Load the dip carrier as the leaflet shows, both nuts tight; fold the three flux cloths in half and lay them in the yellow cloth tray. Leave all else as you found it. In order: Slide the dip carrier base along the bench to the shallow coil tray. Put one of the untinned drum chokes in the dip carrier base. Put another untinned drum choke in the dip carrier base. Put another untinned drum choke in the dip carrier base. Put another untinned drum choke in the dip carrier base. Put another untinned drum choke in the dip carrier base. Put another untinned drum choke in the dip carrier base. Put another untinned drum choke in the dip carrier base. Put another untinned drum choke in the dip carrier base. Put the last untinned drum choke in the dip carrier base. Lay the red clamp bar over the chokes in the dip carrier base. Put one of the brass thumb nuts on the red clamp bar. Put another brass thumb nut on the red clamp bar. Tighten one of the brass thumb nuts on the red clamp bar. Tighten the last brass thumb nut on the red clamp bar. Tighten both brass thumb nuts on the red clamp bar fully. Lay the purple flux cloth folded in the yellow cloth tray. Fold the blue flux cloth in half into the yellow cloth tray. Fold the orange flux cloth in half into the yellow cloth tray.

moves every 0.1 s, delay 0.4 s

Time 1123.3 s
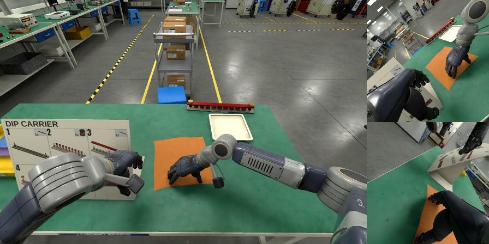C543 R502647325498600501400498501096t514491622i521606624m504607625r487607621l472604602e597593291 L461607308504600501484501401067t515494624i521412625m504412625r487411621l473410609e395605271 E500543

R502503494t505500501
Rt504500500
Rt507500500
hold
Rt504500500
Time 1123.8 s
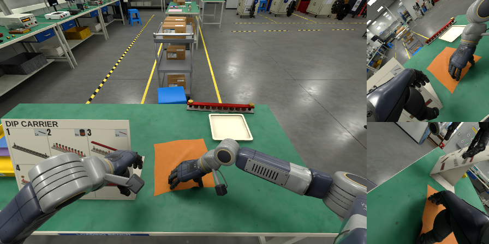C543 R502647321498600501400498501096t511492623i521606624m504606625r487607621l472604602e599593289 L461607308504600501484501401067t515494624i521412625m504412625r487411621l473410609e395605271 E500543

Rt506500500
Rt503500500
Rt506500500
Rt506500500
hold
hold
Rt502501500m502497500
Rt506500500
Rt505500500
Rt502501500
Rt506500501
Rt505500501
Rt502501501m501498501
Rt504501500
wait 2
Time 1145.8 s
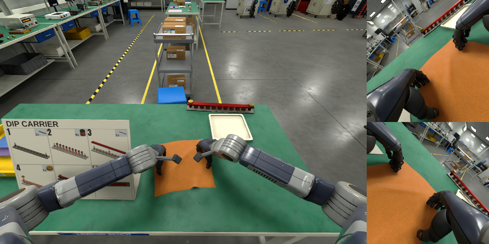C543 R521647353497600500465498594068t515505624i521588625m504588625r487588621l472588609e599598285 L475647345504600501495501400067t515494625i521412625m504412625r487411621l473410609e400601284 E500543

R500502499i500495500m500495500r500495500l500495500 Lt500494500i500505500m500505500r500505500l500505500
Rt500501500i500495500m500495500r500495500l500494500 L500503498t500493500i500505500r500505500l500506500
Ri500495500m500495500r500495500 Li500505500m500500501r500505500
Ri500495500m500495500r500495500l500495500 Li500505500r500505500l500505500
Ri500495500m500495500r500495500l500495500 Lt500493500i500505500r500505500l500505500
Ri500495500m500495500r500495500l500495500 Lt500494500i500505500r500505500l500505500
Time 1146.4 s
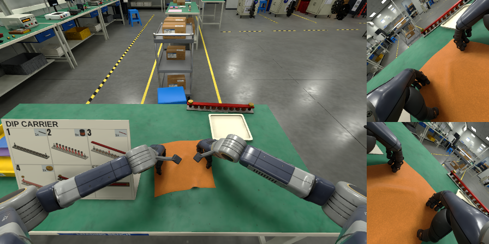C543 R521647352497600501465498594062t515506624i521582625m504585625r487582621l473581609e599598285 L475647345504600501494501400063t515494624i521419625m504413625r487418621l473416609e400601284 E500543

Ri500495500m500495500r500495500l500495500 Lt500494500i500505500r500505500l500505500
Ri500495500m500495500r500495500l500495500 Li500504500r500505500l500505500
Ri500495500m500494500r500495500l500495500 Lt500494500i500504500r500505500l500505500
Ri500495500r500495500l500495500 Lt500494500i500504500r500505500l500505500
R500503499i500495500m500494499r500495500l500495500 Lt500494500i500504500r500505500l500505500
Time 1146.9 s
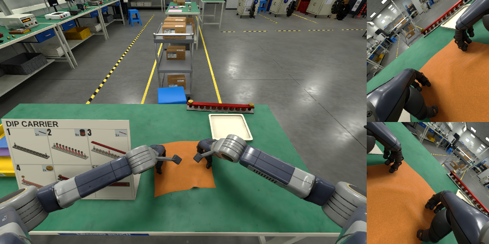C543 R521647352497600501465498594056t515505624i521574625m504580626r487574621l472572609e599598285 L475647345504600501494501400055t515490624i521427625m504413625r487426621l473425609e400602284 E500543

Ri500495500m500494499r500495500l500495500 Lt500493500i500505500r500505500l500505500
R500503498i500495500r500495500l500495500 Lt500498500i500505500r500505500l500505500
Ri500495500m500495500r500495500l500495500 Li500505500r500505500l500505500
Ri500494500m500496500r500495500l500495500 Li500505500r500505500l500505500
R500502499i500494500m500495500r500495500l500495500 Li500505500r500505500l500505500
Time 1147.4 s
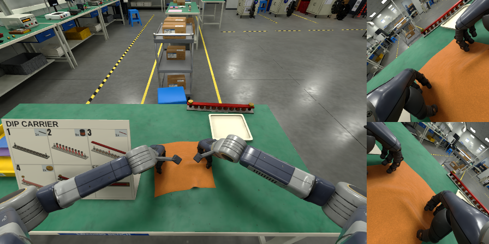C543 R521647353497600501465498594051t515505624i521566625m504576626r487567621l472565609e599598284 L475647345504600501494501400050t515488624i521433625m504413625r487433621l472433609e400602284 E500543

Ri500494500m500495500r500495500l500495500 Li500505500r500505500l500505500
Ri500494499m500495500r500495500l501495500 L500503499i500505500r500505500l500505500
Ri500492499m500495500r500495500l501495500 Li500505500r500505500l500505500
R500503499i500497499m500495500r500495500l501495500 Li500505500r500505500l500505500
Rm500495500r500495500l500497500 Li500506500r500505500l501505500
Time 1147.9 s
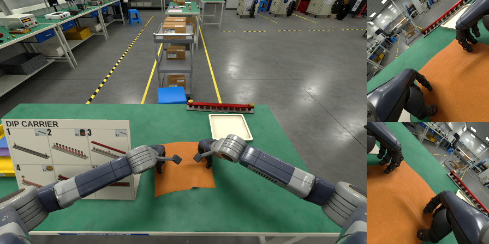C543 R521647352497600501465498594043t515505624i521559626m504569625r487559622l472557609e599598285 L475646345504600501495501400046t515488624i521441625m504413625r487441621l472441609e400602284 E500543

Rt500510500i500498499m500499499r500499500l500503500 Li500506499r500505500l501504500
Rt500516500i500494499m500498499r500501500l500505500 Lt501493500i500502499m500501500r500495500l500497500
Rt501522498i499491497m500496498r500501500l500504500 Lt501487499i500504498m500503499r500487500l500486500
R500503499t501523498i499491498m500494499r500499500l499500500 Lt501481498i499505498m500505500
Rt501521498i499493498m500494499r500497500l500497500 Lt502479497i499505498m500507499r501494500l500492500
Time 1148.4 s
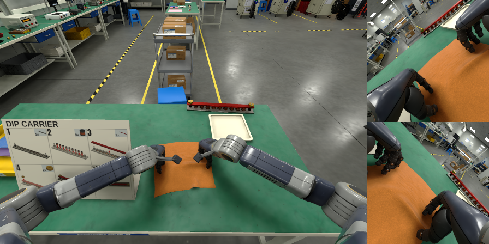C543 R521646353497600501465497594038t515505624i521553625m504564626r487551622l473549609e599598284 L475646345504600501495501400042t515488624i521448626m504413625r487449622l472448609e400601284 E500543

R500502501t501516498i500495499m500495500r500496500l500496500 Lt502482497m500507500r501500500l500499500
R500500500500500500500t500503500i501503501m500499501 L500500500500500500500t501490498i500502499m500508500r500504500l500503500
Rt500499501i501505502m500497501l500498500 Ll500503500
Rm500497501 Lm500506500r500503500l500503500
Rm500496501 Lt501493499m500505500r500502500l500503500
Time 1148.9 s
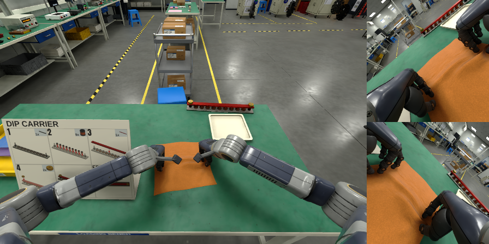C543 R521647352497600500465499594017t515519624i520543623m504558624r487550622l472553609e599598285 L475647346504600501494501400021t515473623i520459622m504415625r487438622l472437609e400601284 E500543

Rm500495500 Lr500502500
Rm500494500 Lm500504499r500502500
Rm500494499 Lt501493498r500502500l500502500
Rt500511499m500499499 Lt499499501i501497501m500504500r500505500l500506500
Rt501517498i500497499m500498498 Lt499499502m500503501r500505500
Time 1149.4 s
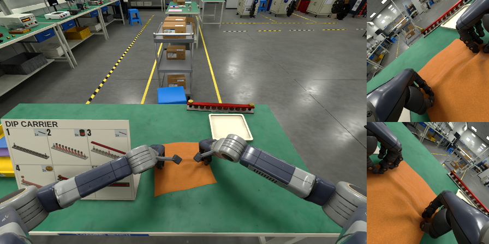C543 R521646352497600500465499594012t515523624i521547624m504554626r487547622l472549609e599598284 L475646345504600501494501400013t516468622i520457623m504422625r488443622l472441609e400601283 E500543

Rt501521496i499494498m500497498 Lm500504501r500506500l501506500
Ri499493497m500496498 Lt500496500m500504500r500505500l501504500
Rt501517495m500494498 Lt500495500m500505500
Ri499493497 Lt500494500m500505500
Rm501495498 Li500498501m500505500
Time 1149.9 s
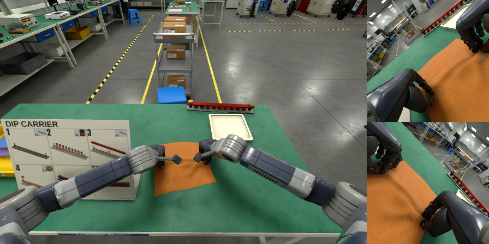C543 R521646352497600500465499594005t515529624i521547624m504550625r487547622l472549609e599598284 L475647345504600501494501400012t515466624i521454624m504425625r487448622l472447610e400601283 E500543

Lt500492500m500505500
Lt500491499m500506500
Lt500496499m500505500
Rt501518495i500492497m500495498 L499500501m500506500
Rt501519494i500491496 L499497501m500506500
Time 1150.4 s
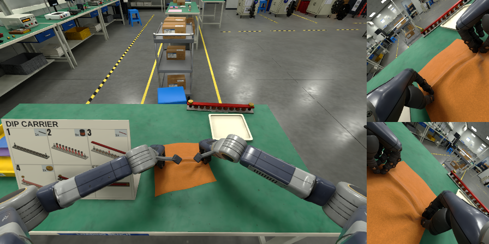C543 R521646352497600500465499594002t515531624i520546624m503549625r487547622l472549609e599598284 L475646345504600501494501400007t515464625i522452625m504431626r487453622l473451610e400601284 E500543

L499494501m500506500
Rt501521494m501494498 L499492500m500506500
Ri498493497 L499492499m500506499
L499493499m500506499
L500495500m500506500
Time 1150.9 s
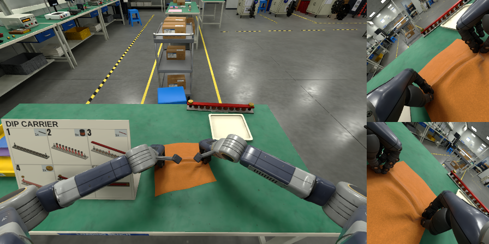C543 R521646352497600500465499594002t516530625i521545624m504548625r487547622l472549609e599598284 L475646345504600501494501400001t515461625i522450626m504440626r487453622l473451610e400601284 E500543

R499500499m500495497 L500497500m500505500
L500499499t501494498i499501499m500500499r500496500l500496500
Lt501492498i499502499m500499499
Rt501521493 Lt501492498
hold
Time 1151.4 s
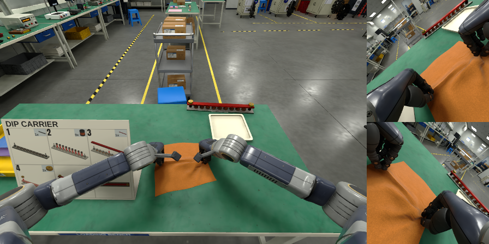C543 R521646352497600500465499594000t516531625i523546624m504547625r487547622l472549609e599598284 L474642345504600501494501400000t515461625i522450626m504449625r487453622l473451610e400600284 E500543

L500499499500500501500t501499499i500499500m500497501r500496500l499497501
L500499499501500501500t500513501i501484502m500488501r499484501l497486502
Lt501523501i501477501m500477501r500474501l499473501
L500500498t500529500i500469500m500475500r500474500l500476500
L500499498501500500500i499482498
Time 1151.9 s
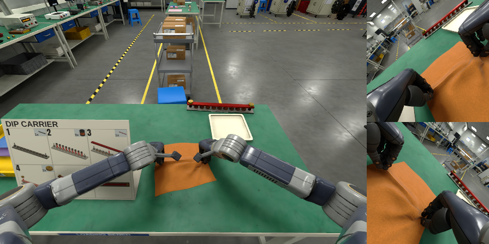C543 R521646352497600500465499594000t516531625i523546624m503547625r487547622l472549609e599598284 L474642345504600501494501400000t515458625i521448626m504449625r487449622l473447610e399600284 E500543

Lm500489499r500492499l502492498
L500500499501500501500
L500500498
L500499498
L499499499501500500500l500499500
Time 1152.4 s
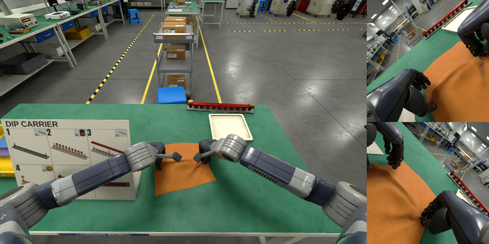C543 R521646352497600500465499594000t516531625i523546624m503547625r487547622l472549609e599598284 L474642345503600502494503400050t515485625i521418627m504423626r487420622l471420611e400600284 E500543

L499499499
L500499498
L500500498501500501500
hold
hold
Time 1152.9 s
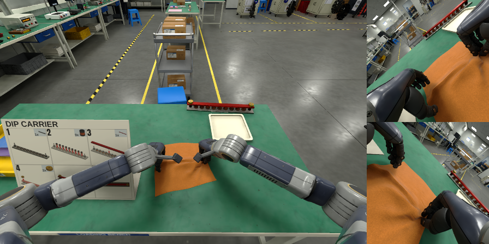C543 R521646352497600500465499594000t516531625i523546624m503547625r487547622l472549609e599598284 L474642345502600504494504400057t515489624i521417625m504417625r487417622l472415609e399600284 E500543

hold
L500502499
L500504499
L500506500499500499500
L500506500
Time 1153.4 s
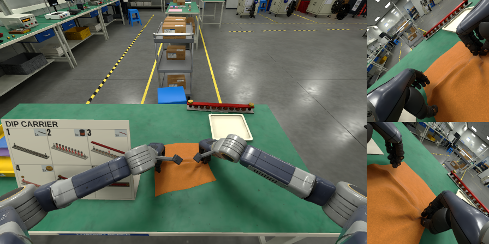C543 R521646352497600500465499594000t516531625i523546624m503547625r487547622l472549609e599598284 L474642344501600505494505400057t515489624i521417625m504417625r487417622l472414609e400601284 E500543

L500506500e499499500
L500505499
L500503499
hold
hold
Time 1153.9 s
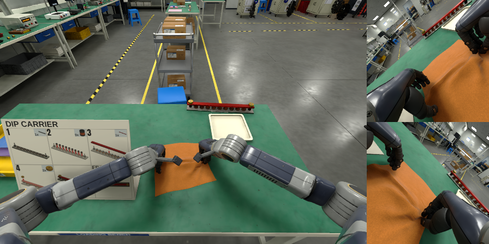C543 R521646352497600500465499594000t516531625i523546624m503547625r487547622l472549609e599598284 L474645344502600504494504400057t515489624i521417625m504417625r487417622l472414609e400602283 E500543

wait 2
L500501499
L500502499
L500502500
L500503500
hold
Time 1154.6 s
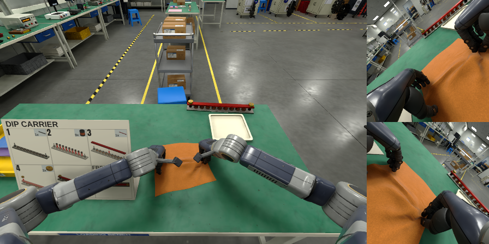C543 R521646352497600500465499594000t516531625i523546624m503547625r487547622l472549609e599598284 L474646344502600504494504400057t515489624i521417625m504417625r487417622l472414609e400601283 E500543

hold
L500502499t501500500
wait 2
Lt501495500i500505500m500505500r501505500l500504500
L500502500
Li500505500m500505500r500505500l500504500
L499502501t501495500i500505500m500505500r500505500l500504500
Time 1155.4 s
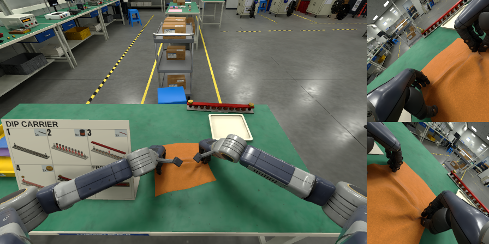C543 R521646352497600500465499594000t516531625i523546624m503547625r487547622l472549609e599598284 L475646345502600504494504400057t514490624i521417625m504417625r487417622l472414609e400602283 E500543

L499502502i500505500m500505500r500505500
Lt501499500i500505500m500505500r500506500l500504500
L500501502i500505500m500505500r500506500l500504500
L500502502i500505500m500504500r500506500
L499502502i500505500m500504500r500506500l500504500
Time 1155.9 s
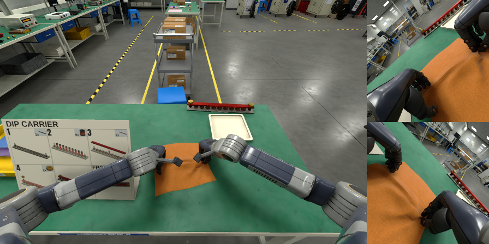C543 R521646352497600500465499594000t516531625i523546624m503547625r487547622l472549609e599598284 L475646345502600503494503400050t514490624i521425625m504424625r488424622l472421610e400602283 E500543

Lt501497500i500505500m500504500r500506500l500504500
L499502501i500505500m500504500r500506500l500504500
L499502502i500506500m500505500r500506500l500505500
Li500506499m500505500r500506500l500505500
L499502502i500506499m500505500r500506500l500505500
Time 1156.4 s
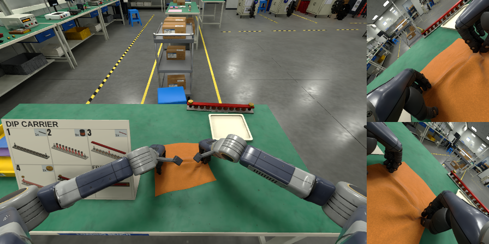C543 R521646352497600500465499594000t516531625i523546624m503547625r487547622l472549609e599598284 L475646346502600503494503400046t514493624i521432625m504431625r488433622l472426610e400602284 E500543

Li500506499m500505500r500506500l500506500
L499501502i500504500m500505500r500506499l500506500
Li500504500m500505500r500506499l500506500
L499502502i500504500m500505500r500506500l501506500
Li500504500m500505500r500505500l501506500
